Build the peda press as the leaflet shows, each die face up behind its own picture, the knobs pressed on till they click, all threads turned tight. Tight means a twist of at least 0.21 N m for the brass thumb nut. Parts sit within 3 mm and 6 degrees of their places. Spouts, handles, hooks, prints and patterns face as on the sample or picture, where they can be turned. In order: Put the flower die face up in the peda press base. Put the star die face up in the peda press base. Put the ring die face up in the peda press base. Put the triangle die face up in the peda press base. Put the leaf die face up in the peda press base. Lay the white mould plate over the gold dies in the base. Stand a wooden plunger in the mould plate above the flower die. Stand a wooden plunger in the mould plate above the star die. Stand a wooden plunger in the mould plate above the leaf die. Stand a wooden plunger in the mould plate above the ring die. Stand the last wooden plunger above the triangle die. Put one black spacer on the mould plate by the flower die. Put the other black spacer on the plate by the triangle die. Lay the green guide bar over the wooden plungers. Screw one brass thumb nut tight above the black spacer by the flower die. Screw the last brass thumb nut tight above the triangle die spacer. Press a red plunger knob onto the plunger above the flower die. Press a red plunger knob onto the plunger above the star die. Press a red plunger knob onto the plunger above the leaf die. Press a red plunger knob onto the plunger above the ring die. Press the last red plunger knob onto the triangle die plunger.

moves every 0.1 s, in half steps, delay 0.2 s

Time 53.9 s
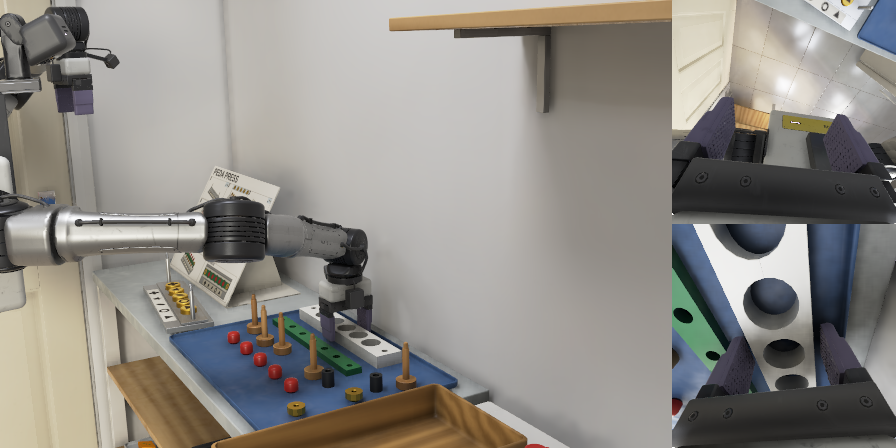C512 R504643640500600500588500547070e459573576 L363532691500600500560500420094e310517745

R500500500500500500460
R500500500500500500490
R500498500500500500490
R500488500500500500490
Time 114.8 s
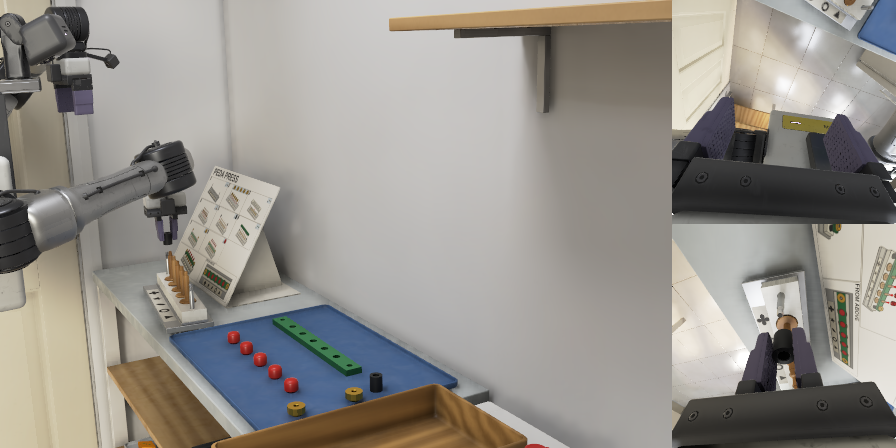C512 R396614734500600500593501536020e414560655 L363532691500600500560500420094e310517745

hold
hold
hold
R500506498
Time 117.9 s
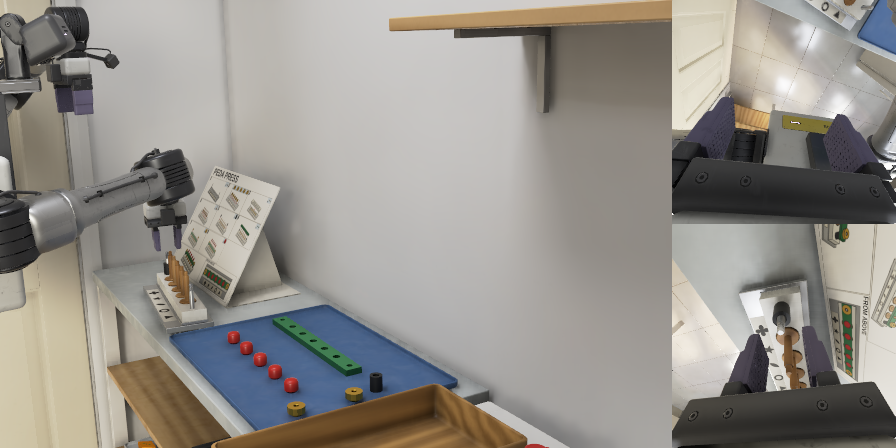C512 R399615731500600501593500536038e421557650 L363532691500600500560500420094e310517745

R569478411498498500500
R569486409
R569492407500498500500e565484411
R571498407500498502500e559486406
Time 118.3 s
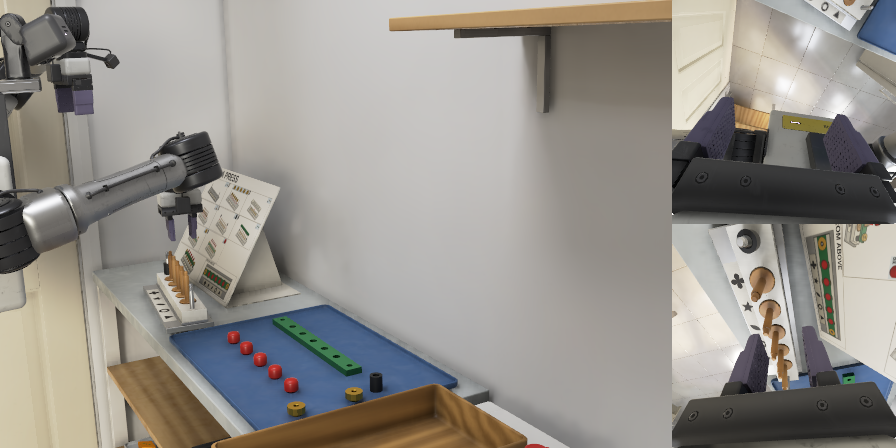C512 R413608713500600500593499538038e438552632 L363532691500600500560500420094e310517745

R571500407e553492404
R569504409498498500500e547502405
R569506409498496500500e541504403
R569506409e535506402
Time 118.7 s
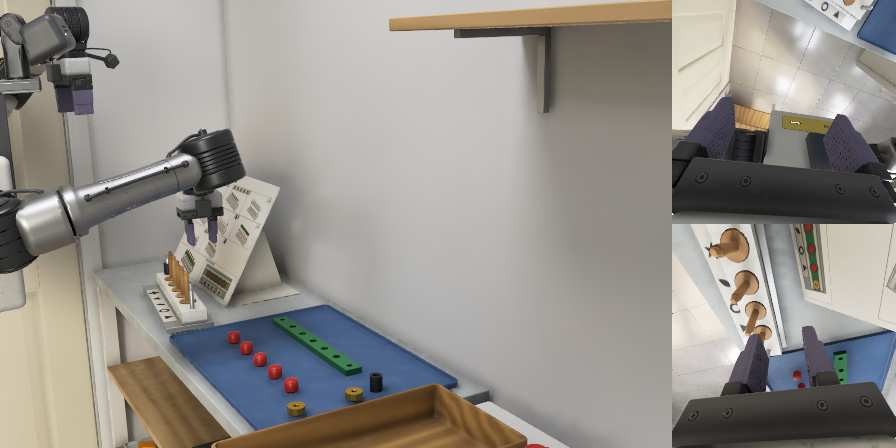C512 R428607693500600501592500539038e449550612 L363532691500600500560500420094e310517745

R571508409e529506400
R569510411500498500500e523508403
R569510411e517508405
R569512411498498500500e511510407
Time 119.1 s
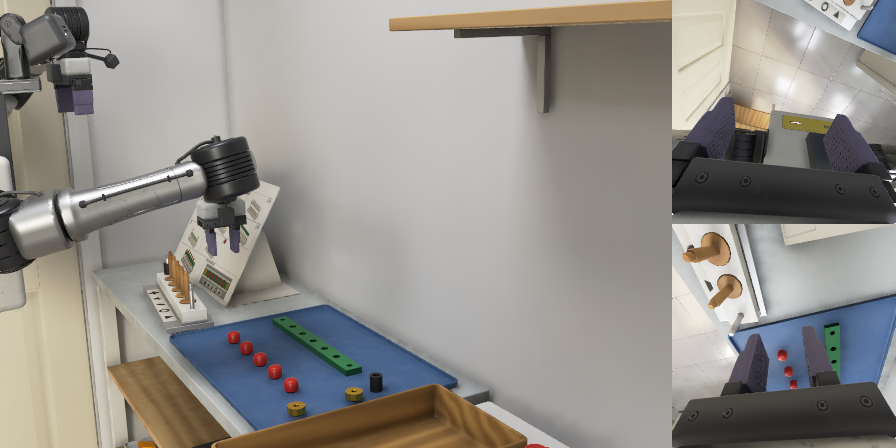C512 R443609674500600500591500541038e456551591 L363532691500600500560500420094e310517745

R569514411498498500500e507514408
R569514411500498500500e503516410
R569514411500498500500e498516414
R569516411e494518417
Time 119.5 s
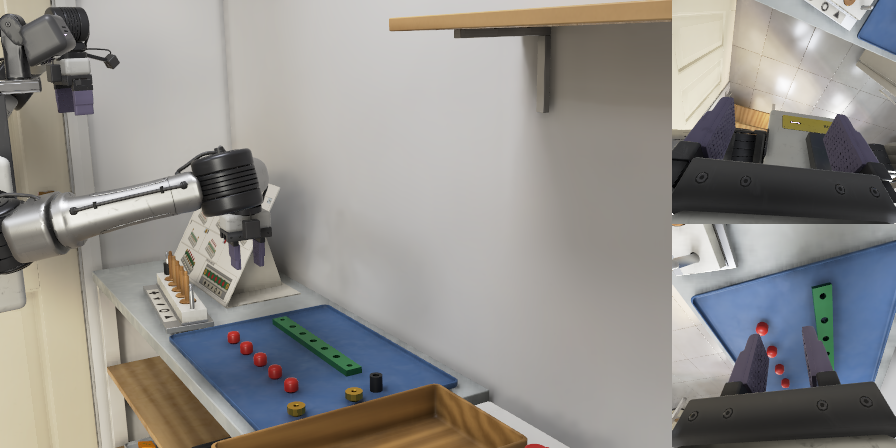C512 R458612654500600500591500542038e457554571 L363532691500600500560500420094e310517745

R569518411498498500500e490516419
R569520411e487518425
R569520411500498498500e485520429
R569522411500498498500e485520437
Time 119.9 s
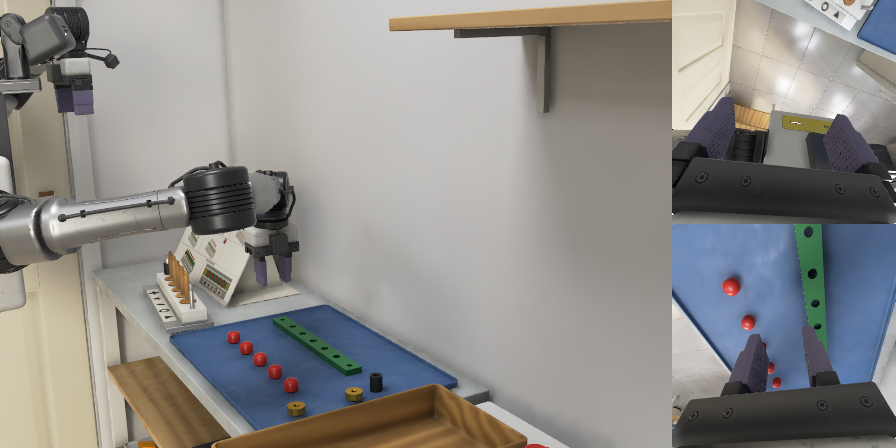C512 R472615635499600500590501544038e456558554 L363532691500600500560500420094e310517745

R567522411500498500500e484516445
R569524411500498500500
R569524413500498500500
R567526413
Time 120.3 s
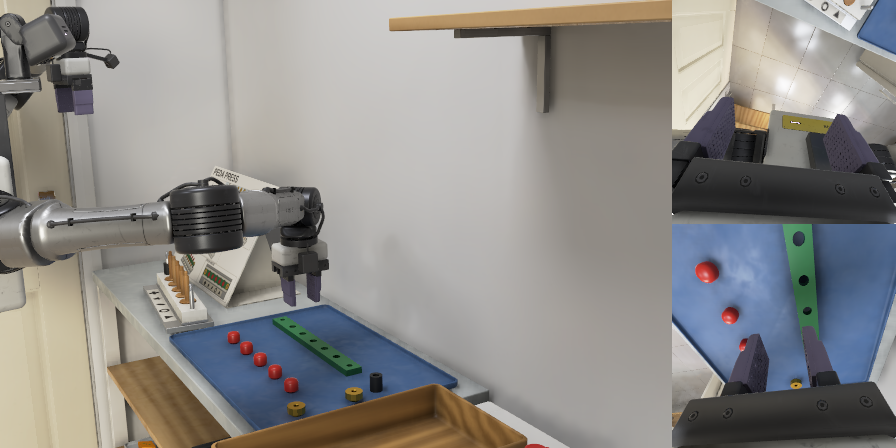C512 R487620616500600500589500545038e452562541 L363532691500600500560500420094e310517745

R567526413500498500500
R567530413e490510477
R564532415498498498500
R562534420498498498500
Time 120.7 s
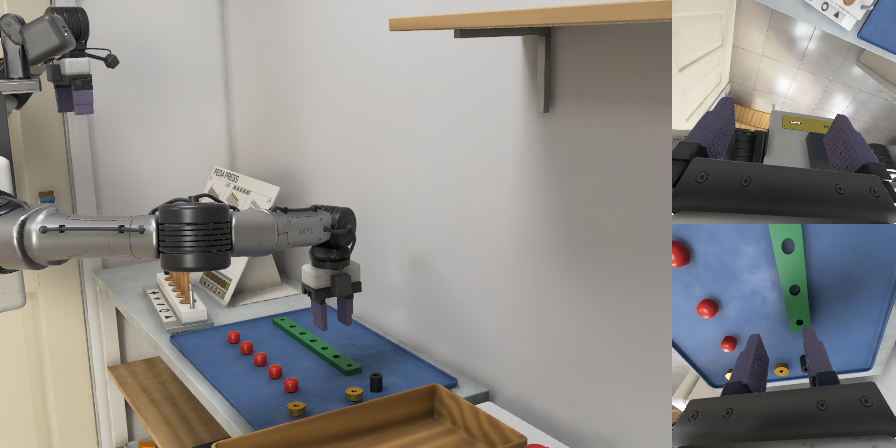C512 R501625597499600501589500546038e450566535 L363532691500600500560500420094e310518745

R551534434
R540532449500498500500
R524526470
R513520485
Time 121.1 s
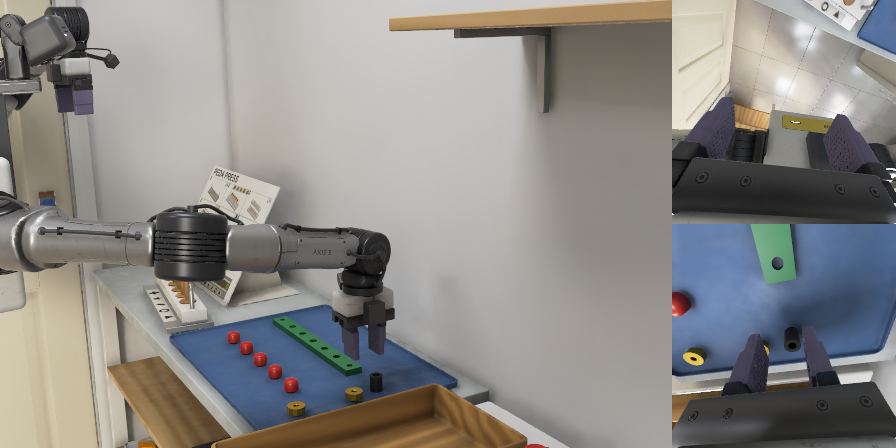C512 R513633581499600500588501547038e449569534 L363532691500600500560500420094e310518745

R504510494500500498500
hold
R500500500
hold
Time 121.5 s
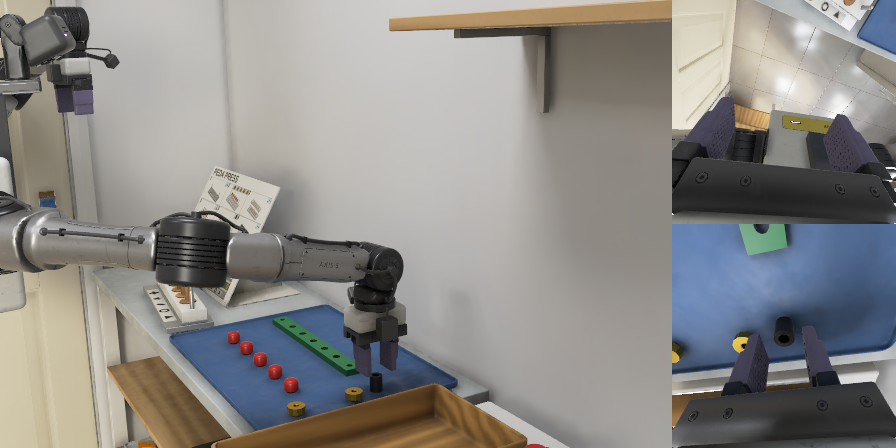C512 R516636578500600500588500548038e449570534 L363532691500600500560500420094e310518745

R500502502
R500514502
R500526500
R498530500
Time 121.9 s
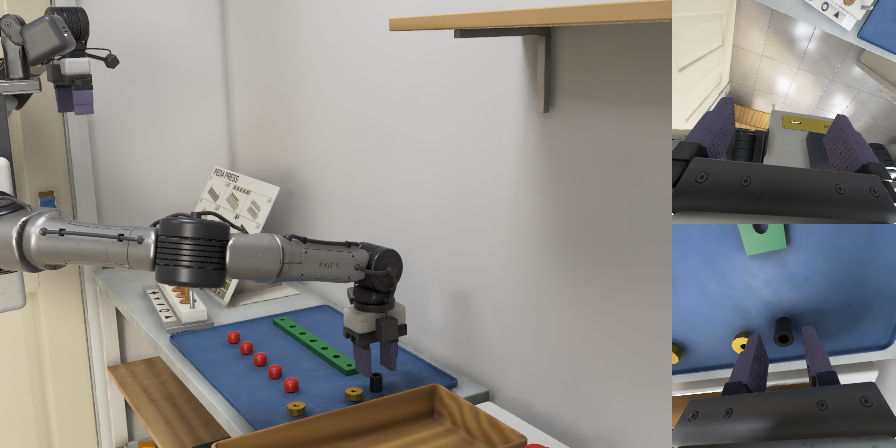C512 R516637578500600500588500548038e450571535 L363532691500600500560500420094e310518745

R500524500
R500514500
hold
hold
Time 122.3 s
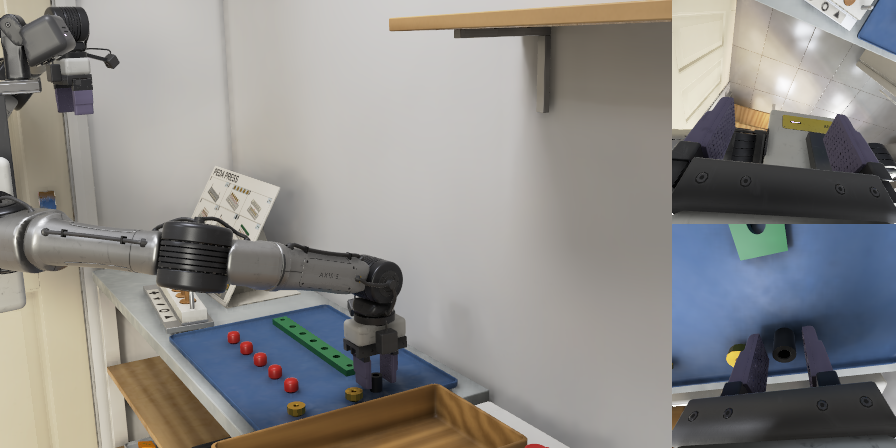C512 R516642578500600500588500548038e450572535 L363532691500600500560500420094e310518745

hold
R500498500500500500462
hold
hold
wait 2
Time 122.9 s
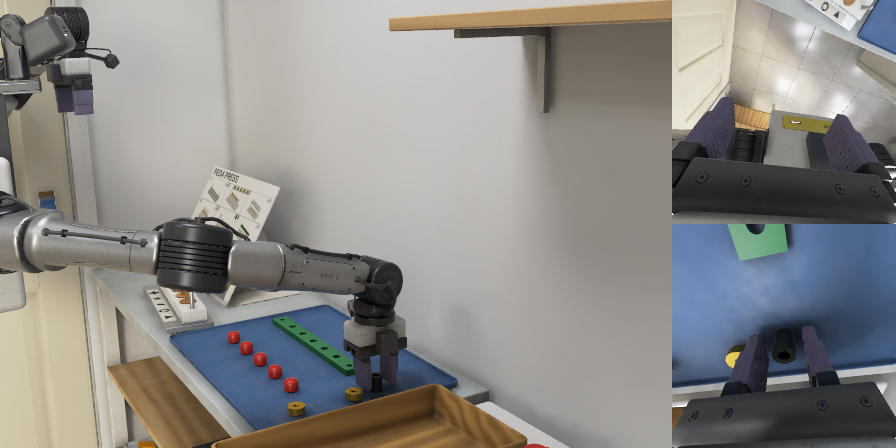C512 R516642578500600500588500548038e450572535 L363532691500600500560500420094e310518745

hold
hold
hold
R500494502
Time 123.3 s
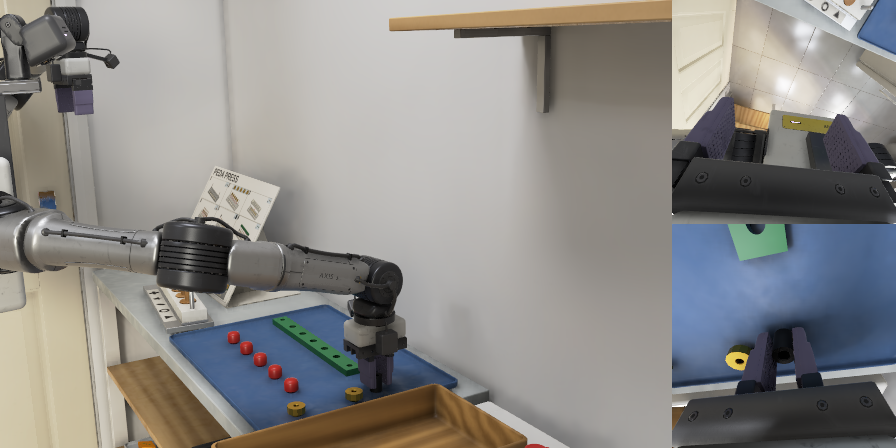C512 R516642578500600500588500548020e450572535 L363532691500600500560500420094e310518745

R498484504
R487472513e494484494
R468462530500502500500e493476487
R448456548
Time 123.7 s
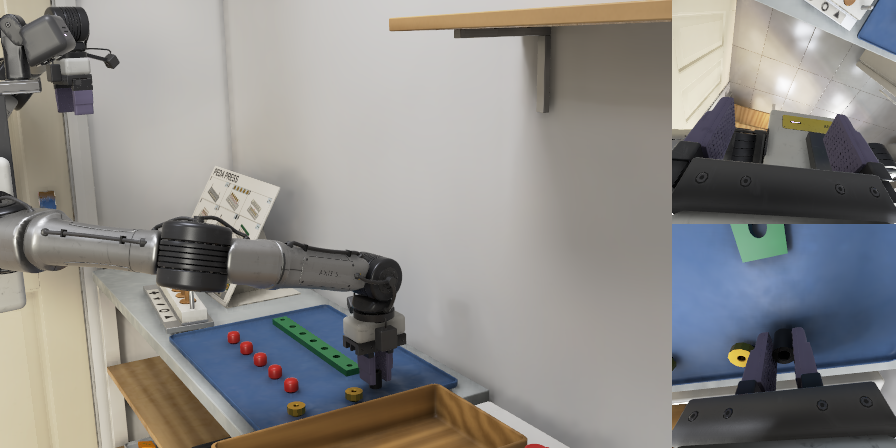C512 R515639580500600500588500548020e450571535 L363532691500600500560500420094e310518745

R435458561500502502500
R427464569500504502500
R425468571
R424472573500502500500
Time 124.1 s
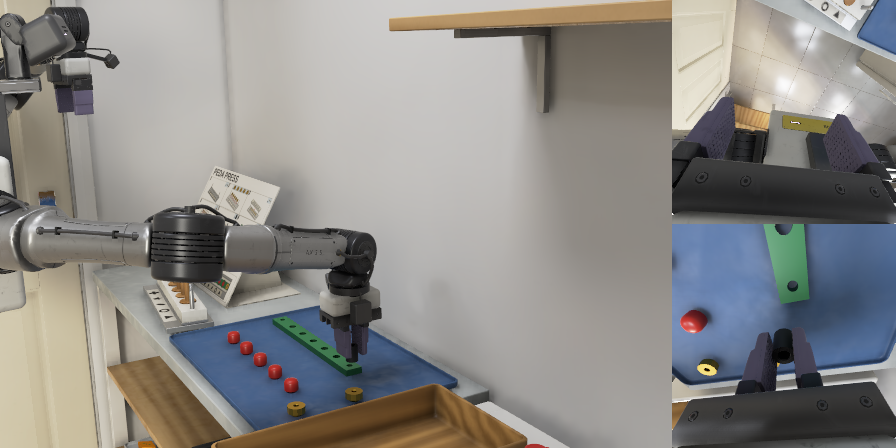C512 R502630592500600500589500546020e448567532 L363532691500600500560500420094e310517745

R422474574500502500500e509484519
R422476574500504502500e510482523
R424478575e512480529
R424482573502504502500
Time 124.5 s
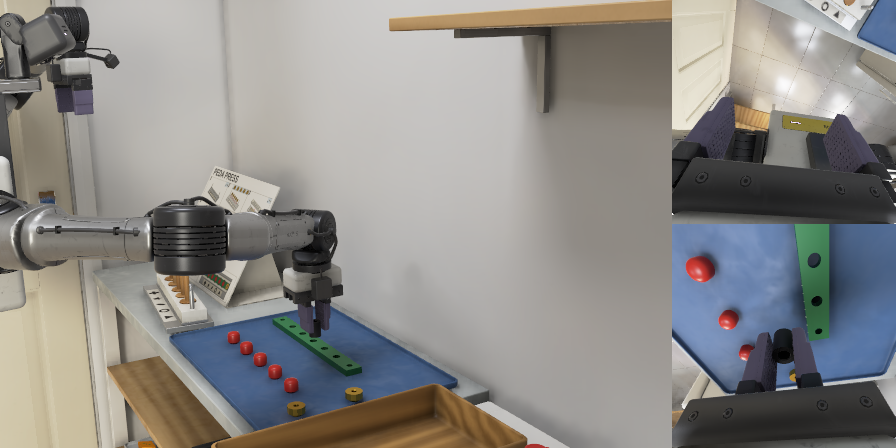C512 R485624607500600500590500544020e450564535 L363532691500600500560500420094e310517745

R422480574
R420480574500502500500
R422484574500502500500
R422484574500504500500e518480561
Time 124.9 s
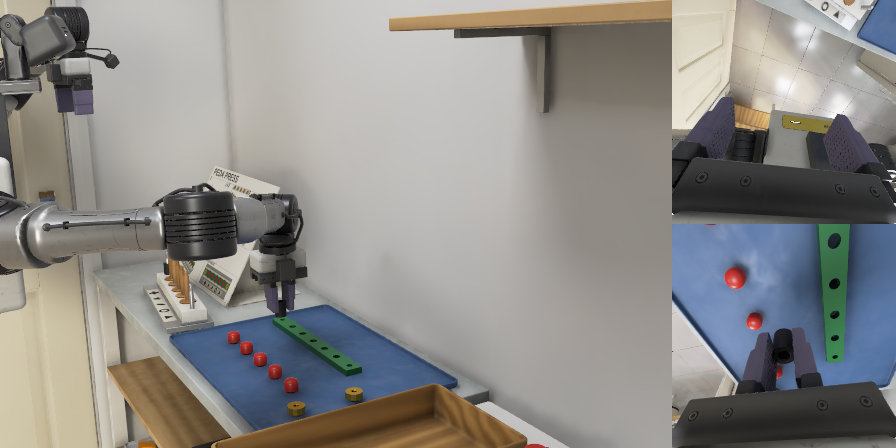C512 R469620623500600500591500542020e453561544 L363532691500600500560500420094e310518745

R422486574e517478571
R422486574500502500500e515478575
R422488574500504502500e512482579
R422488574e508482585
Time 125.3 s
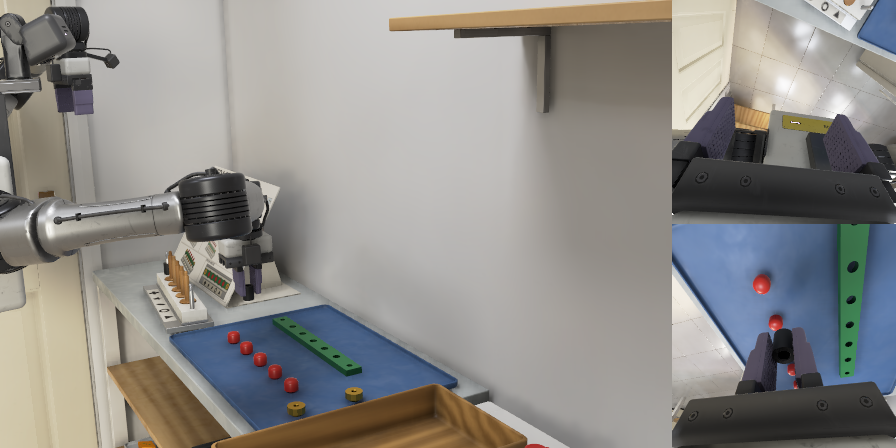C512 R452617639501600500592500540020e456557558 L363532691500600500560500420094e310517745

R422490574502502500500
R424492573502502500500
R425494571500504500500
R433498563e492490588
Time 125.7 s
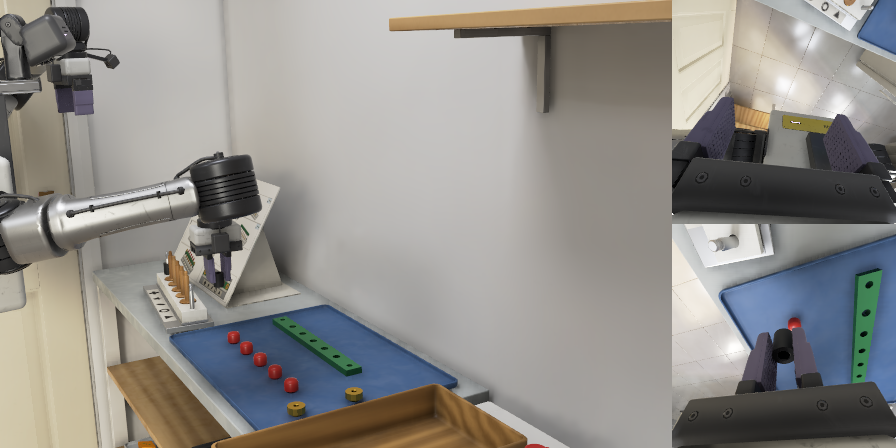C512 R436615654500600500593500538020e457554577 L363532691500600500560500420094e310518745

R444502554e491492572
R461506537502502502500e492498548
R476510520
R489508509500500500500
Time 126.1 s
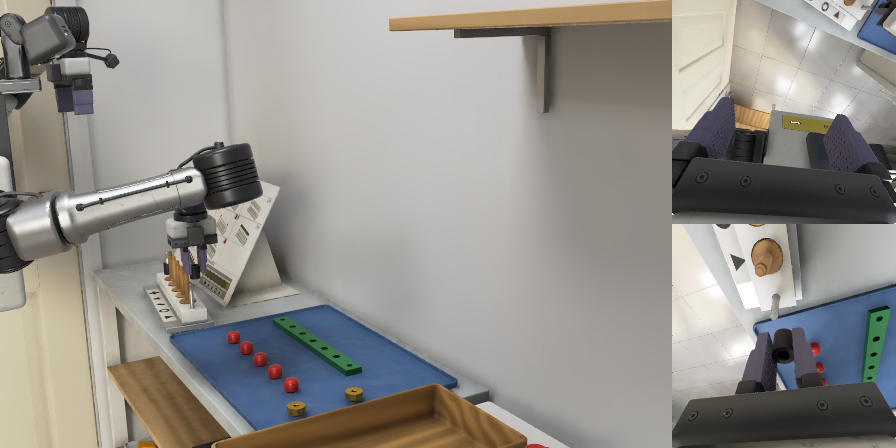C512 R424615666500600500593500536020e456552593 L363532691500600500560500420094e310517745

R498504504
hold
R500500500
hold
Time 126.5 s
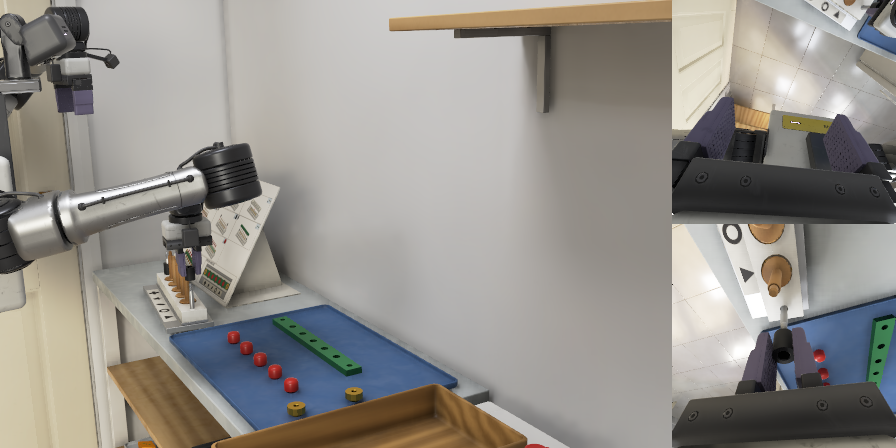C512 R422616667500600500593500536020e455553595 L363532691500600500560500420094e310517745

R500504500
R500510500
R500516500
R500520500
R500530500
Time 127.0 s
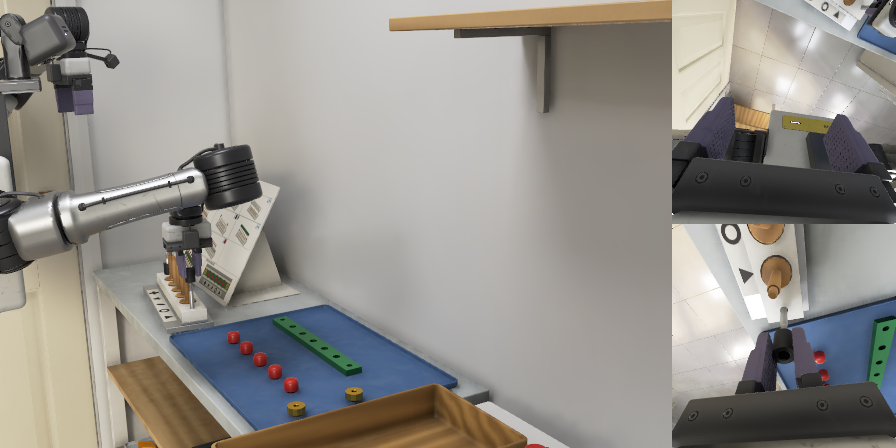C512 R422618667500600500593500536020e456554595 L363532691500600500560500420094e310517745

R500542500
R500546500
R500544500
R500536500
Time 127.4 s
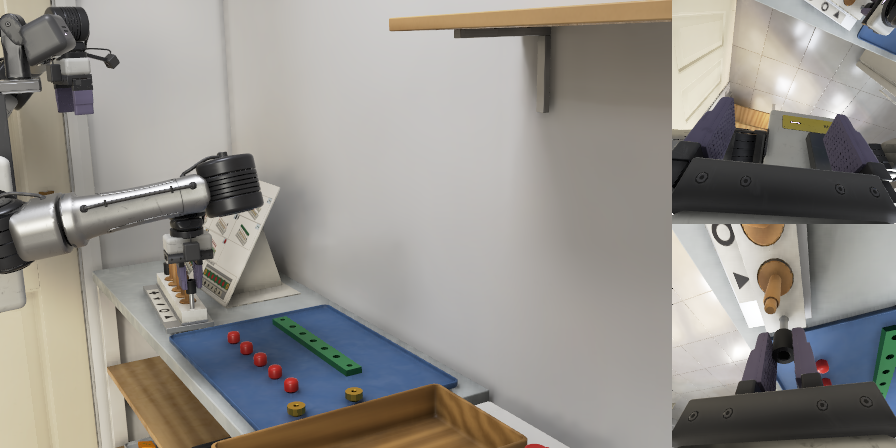C512 R422626667500600500593500536020e456559596 L363532691500600500560500420094e310517745

R500528500
R500516500
hold
hold
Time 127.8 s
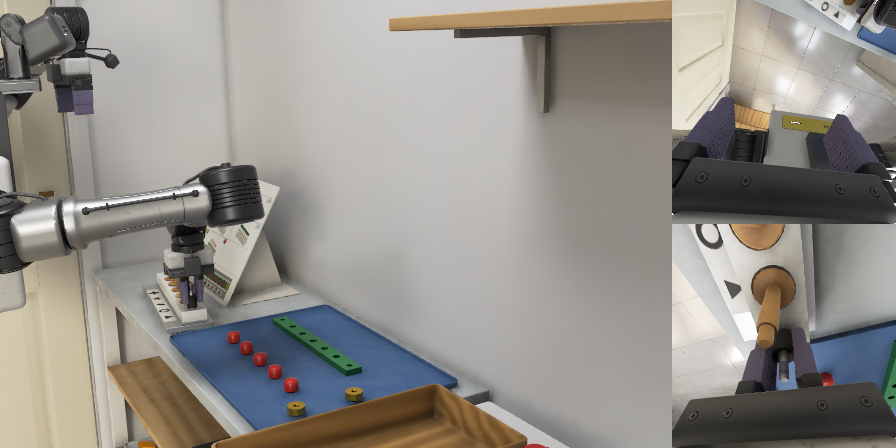C512 R422632667500600500593500536020e456563597 L363532691500600500560500420094e310517745

R500502498500500500528
hold
hold
R500500500
hold
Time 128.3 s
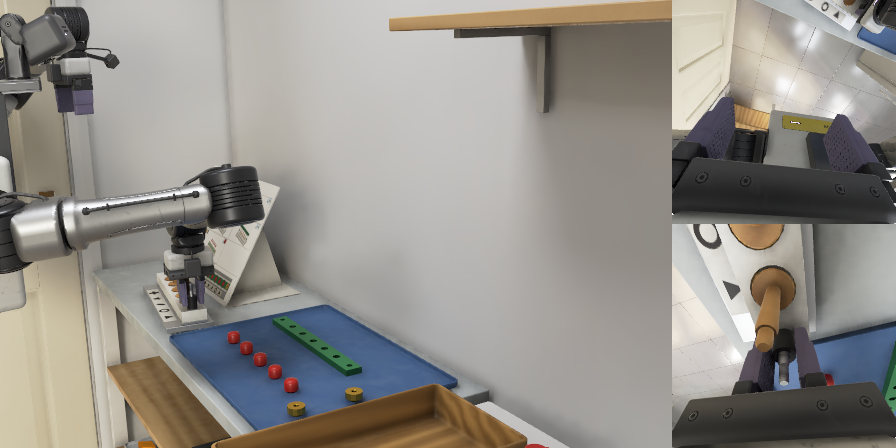C512 R422633667500600500593500536033e456563597 L363532691500600500560500420094e310517745

hold
R500498500
R500490498e500486496
R505478492
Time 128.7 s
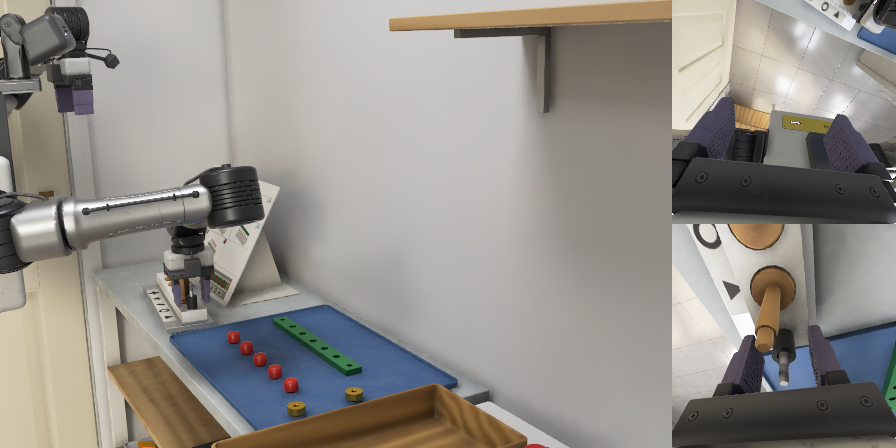C512 R422632667500600500593500536048e456563597 L363532691500600500560500420094e310517745

R516464475
R529458456500498500500
R547466435500496500500
R562478422500496500500
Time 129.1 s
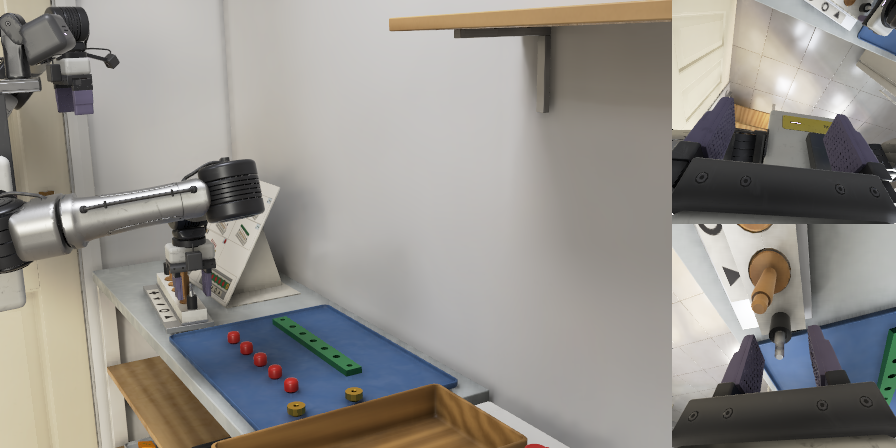C512 R425626662500600500593500537048e457558590 L363532691500600500560500420094e310517745

R570492421500496500500e501496400
R576500425500494500500
R583506434500494500500
R589510440498496500500
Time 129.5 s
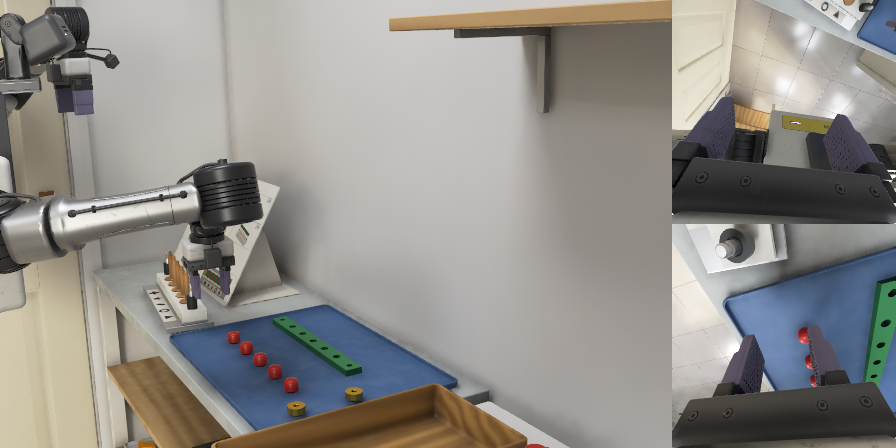C512 R440623646500600501592500540048e458558569 L363532691500600500560500420094e310518745

R594516451498496500500
R597520461500496500500e493510457
R599524469500496500500
R598528475500496498500
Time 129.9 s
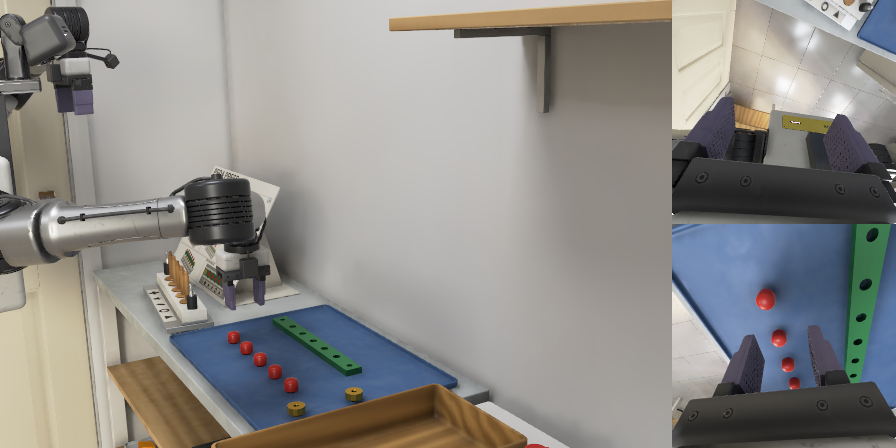C512 R459626635499600500590501543048e456561556 L363532691500600500560500420094e310518745

R595534485500496498500
R589536493500496498500
R572538499500496500500
R552538502
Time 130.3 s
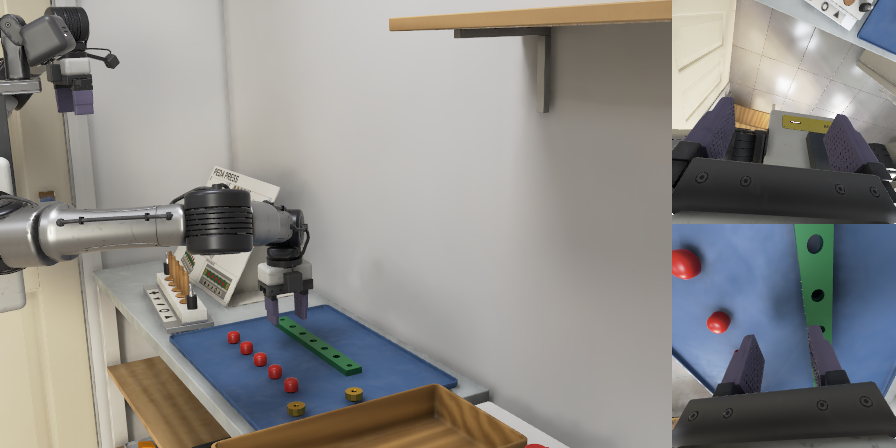C512 R480633631500600500589500546048e457565556 L363532691500600500560500420094e310518745

R530532502
R512522501
R504512502
hold
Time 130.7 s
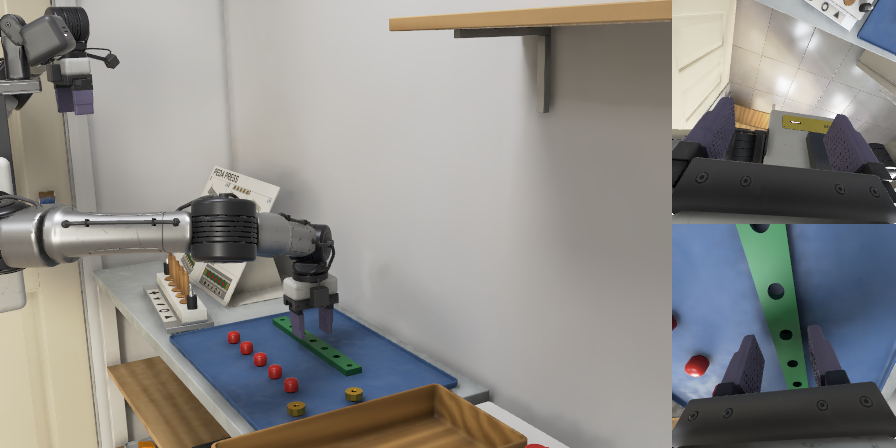C512 R487639631499600500588501547048e458569559 L363532691500600500560500420094e310518745

hold
hold
R498510500e500494502
R498520500e502502506
R500522500
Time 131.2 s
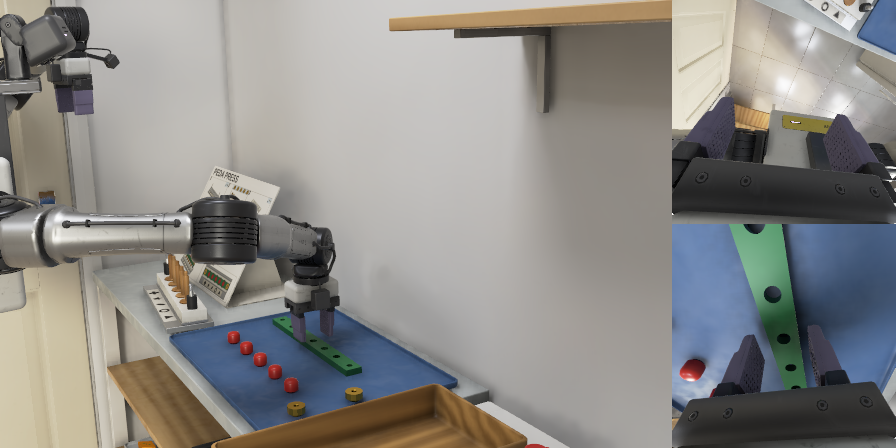C512 R487640631500600500588500547048e458569559 L363532691500600500560500420094e310517745

R500518500500498500500
R500508500
hold
R500500500
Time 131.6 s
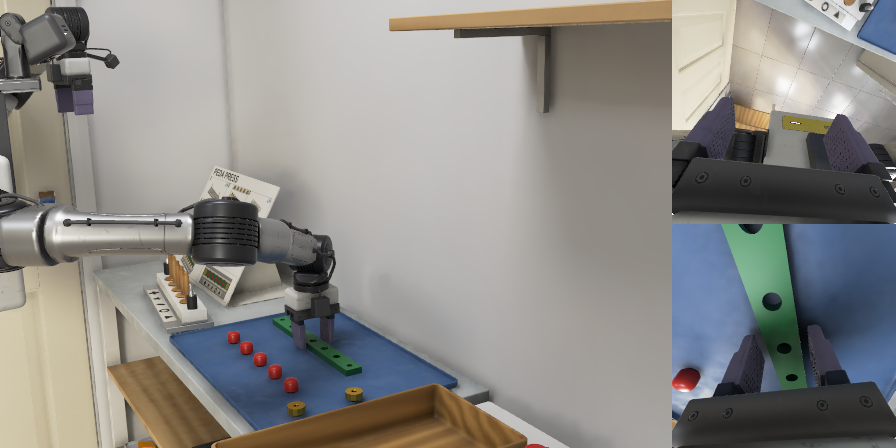C512 R487644631500600500588500548048e458570560 L363532691500600500560500420094e310517745

hold
R500500500500500500460
R500500500500500500460
R500500500500500500460
hold
R500500500500500500460
R500500500500500500464
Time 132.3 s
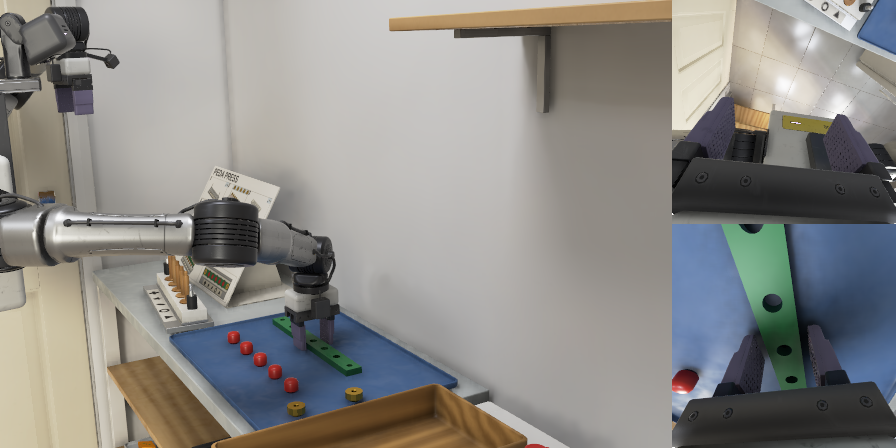C512 R487644631500600500588500548040e458570560 L363532691500600500560500420094e310517745

hold
hold
R500498500
R500488502
R496474506
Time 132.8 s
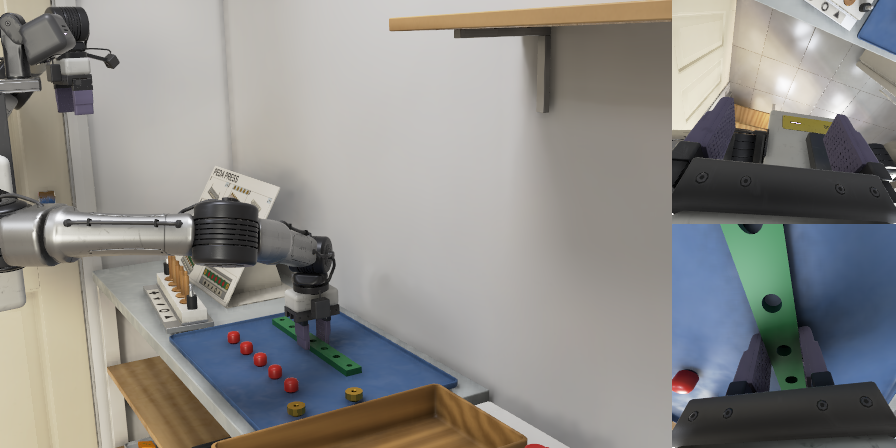C512 R487644631500600500588500548032e458570560 L363532691500600500560500420094e310517745

R481454517500502500500
R464442531
R446438550500502500500e502468524
R433444561500502500500e503468538
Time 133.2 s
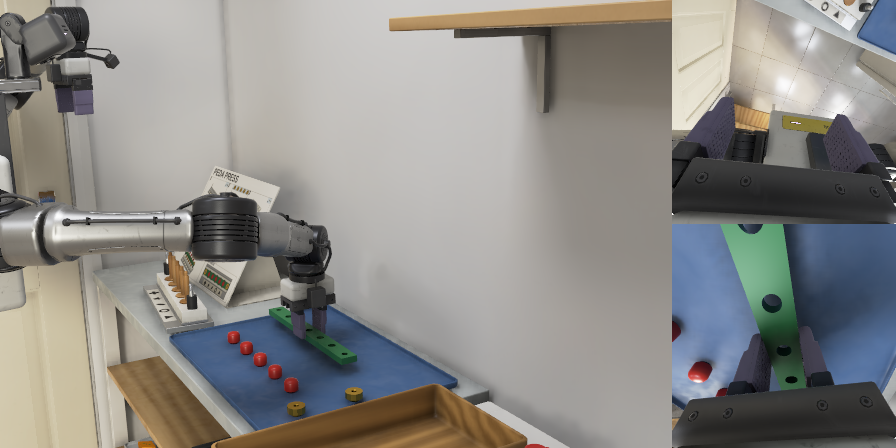C512 R483636635500600500588500547032e458567560 L363532691500600500560500420094e310517745

R427450567500504500500e503470544
R423456569e502476552
R423460570500504500500e500472556
R421466570
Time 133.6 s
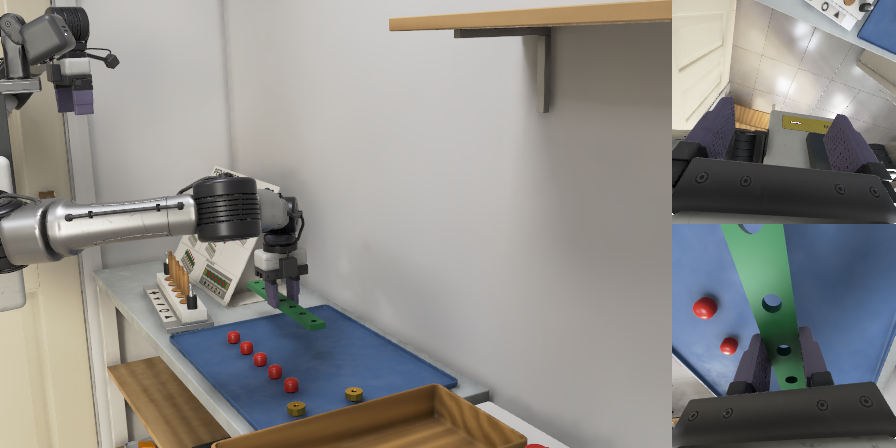C512 R468625648500600500589500545032e458560569 L363532691500600500560500420094e310517745

R420468572500502500500
R418470572500504502500
R418472572e488476579
R420476572500504500500
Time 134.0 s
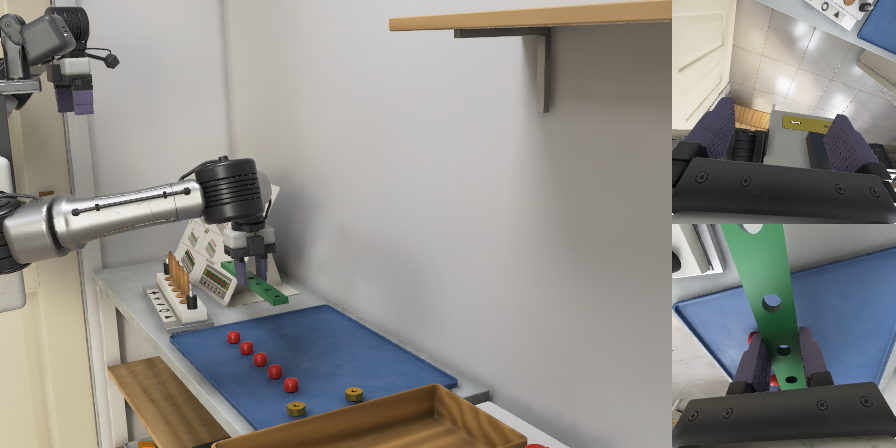C512 R451618664500600500591500542032e458556584 L363532691500600500560500420094e310517745

R420478572
R418480574502504500500
R418484574e472486584
R418486574500504500500e465486588
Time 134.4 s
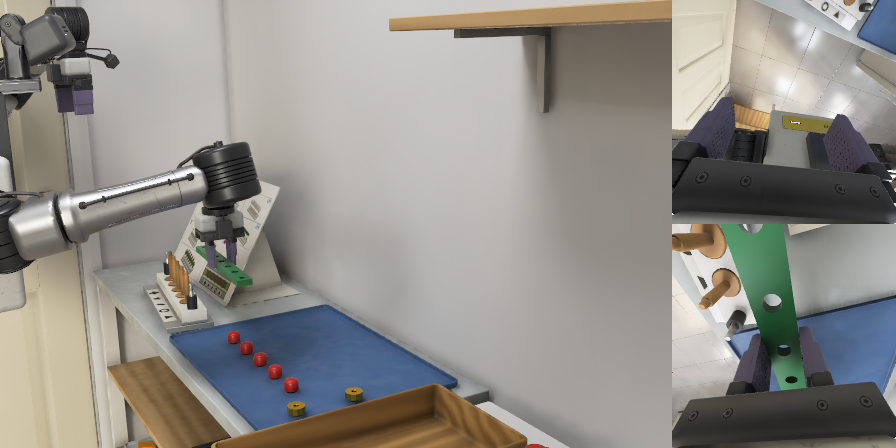C512 R434613679500600500592500540032e454552601 L363532691500600500560500420094e310517745

R420490572e462490585
R423498569500502500500e460498581
R434506557500502502500e465504566
R449512544
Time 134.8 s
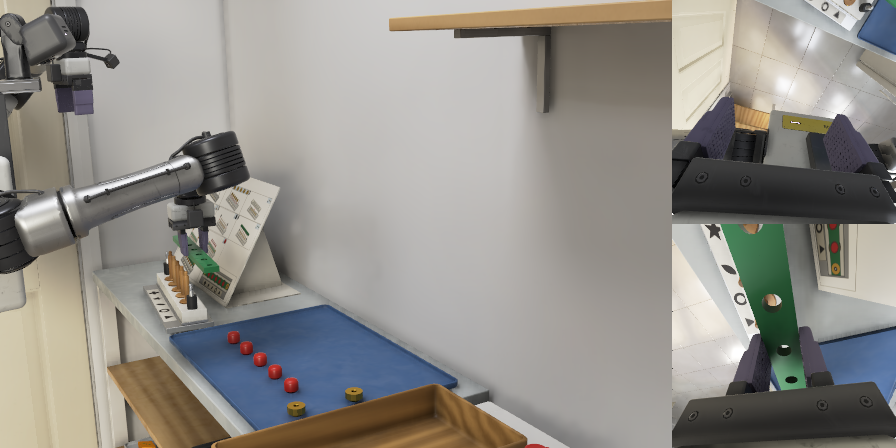C512 R417612695501600500593500538032e446550620 L363532691500600500560500420094e310517745

R470516528502502500500
R485516513
R496510504
hold
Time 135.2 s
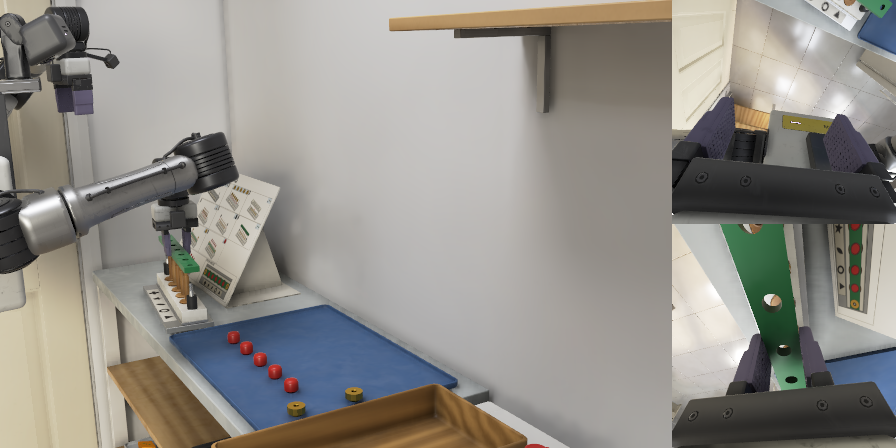C512 R409615701500600500593500536032e441552628 L363532691500600500560500420094e310517745

hold
hold
R500506500
R500512500
R500518500
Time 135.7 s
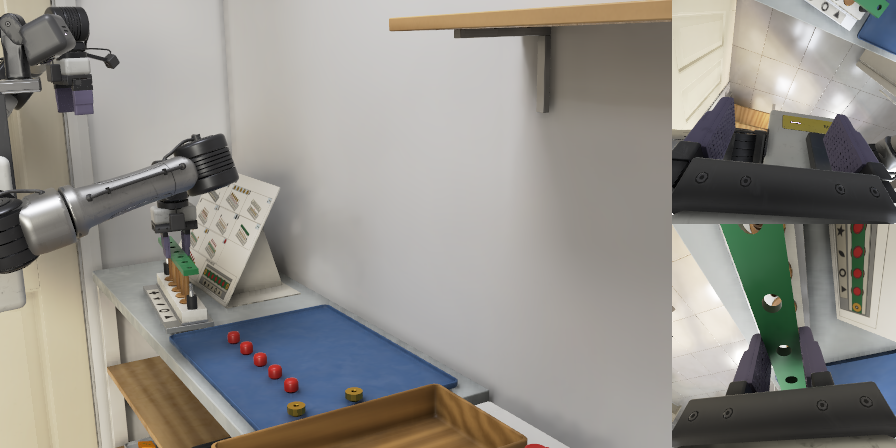C512 R409616701500600500593500536032e441553628 L363532691500600500560500420094e310517745

R500520500
R500522500
R500522500
R500524500
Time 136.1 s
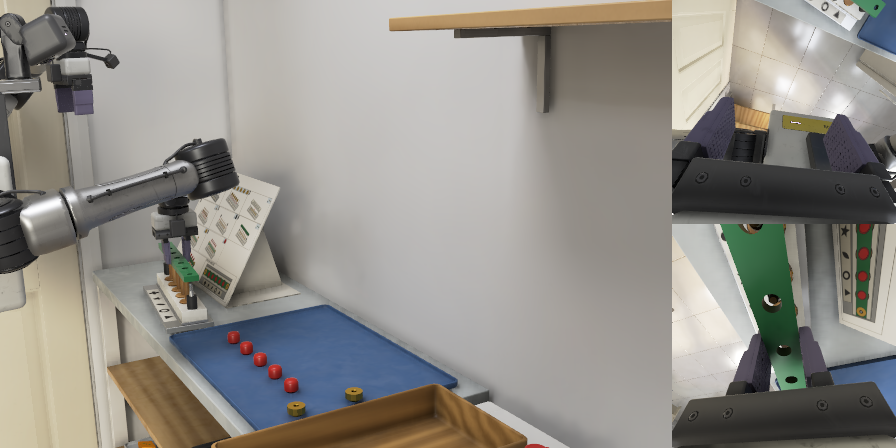C512 R409620701500600500593500536032e441556628 L363532691500600500560500420094e310517745

R500524500
R500522500
R500518500
R500516500
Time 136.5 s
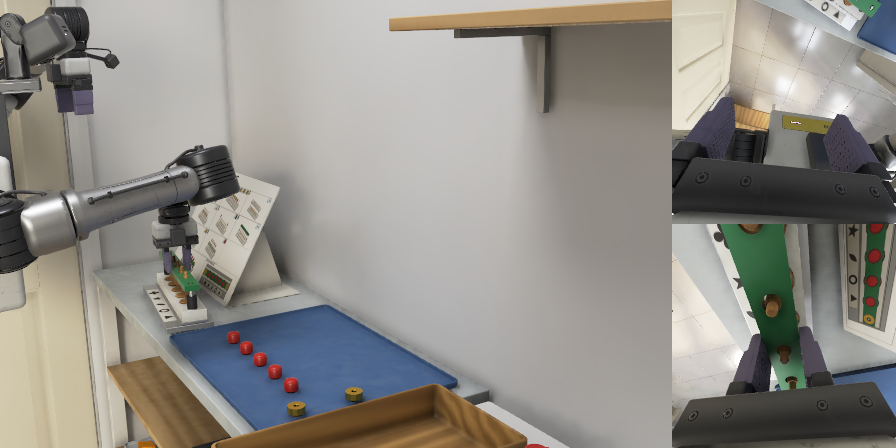C512 R409625701500600500593500536032e442559629 L363532691500600500560500420094e310517745

R500512500
hold
hold
R502500500
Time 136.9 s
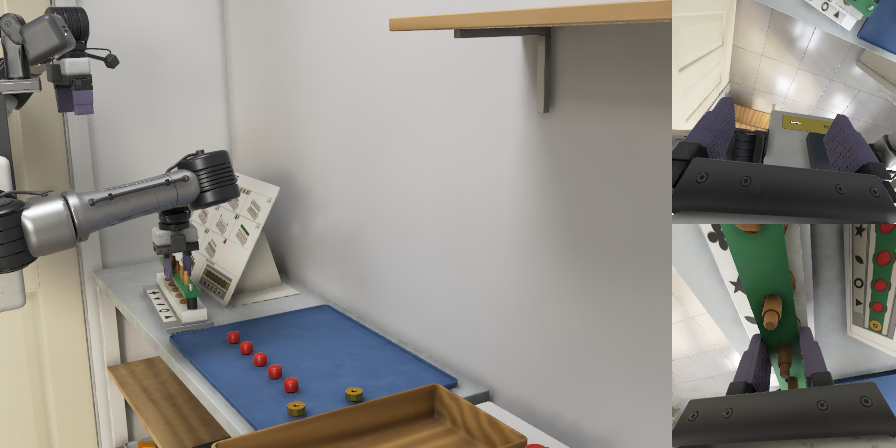C512 R409628701500600500593500536032e442560629 L363532691500600500560500420094e310517745

hold
R500502500500500500514
hold
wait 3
R500500500
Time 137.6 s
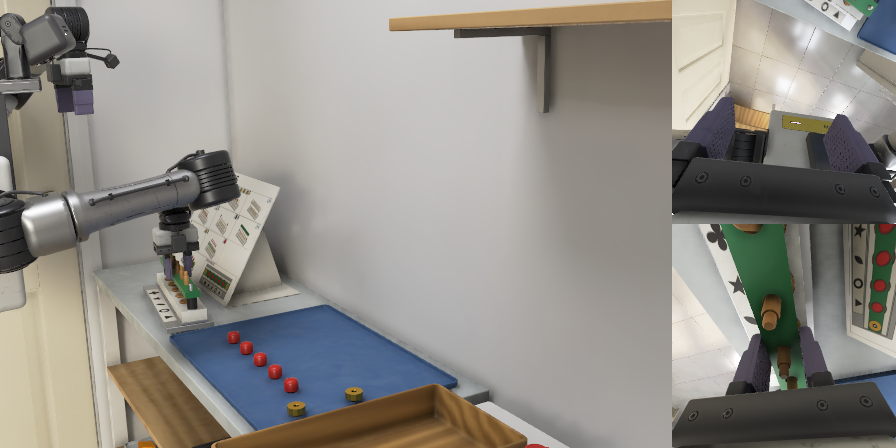C512 R409628701500600500593500536041e442561629 L363532691500600500560500420094e310517745

R502496500e498492502
R502488494e500484496
R505478486
R515470461500498500500
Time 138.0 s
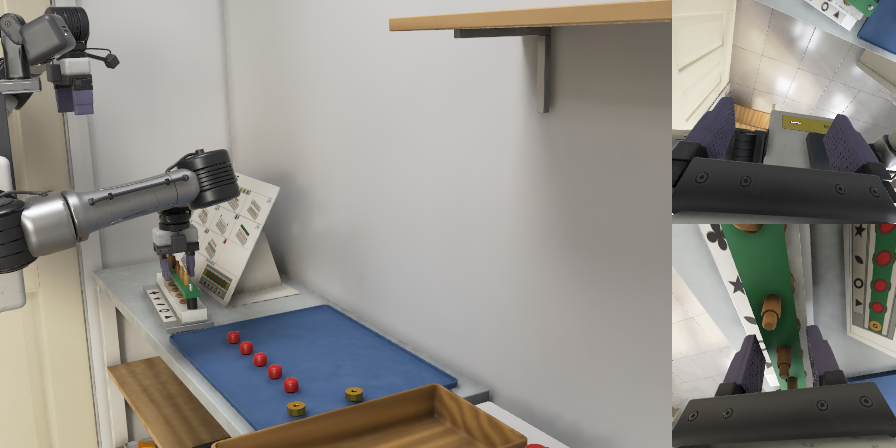C512 R409627701500600500593500536046e442559629 L363532691500600500560500420094e310517745

R525466434500494500500
R535474410500492500500
R540482399498492500500e541478405
R542490395498492500500e538482398
